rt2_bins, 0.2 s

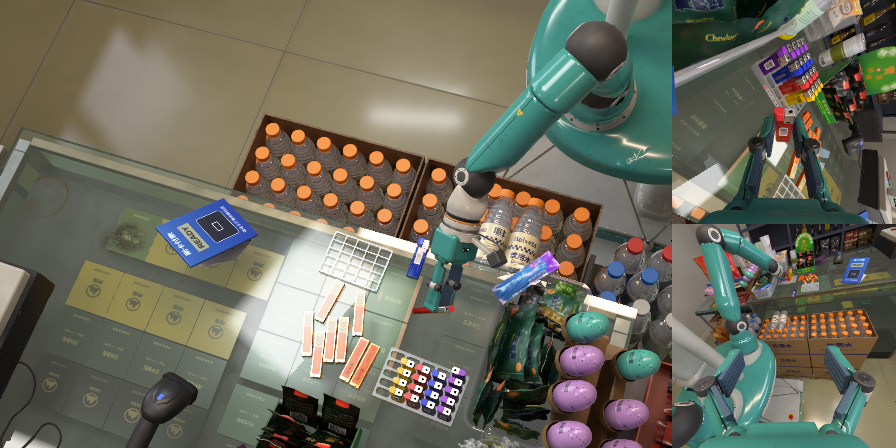R 402 -92 304, -24 90 -36, 96 17 -21, 96. L 216 705 100, 2 82 -58, 55 48 69, 23. Camera 42 1155 1681, 23 -31 -92, -93 -34 -12

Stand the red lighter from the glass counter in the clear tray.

0 128 128 128 128 128 128 0 125 141 128 133 183 90 226
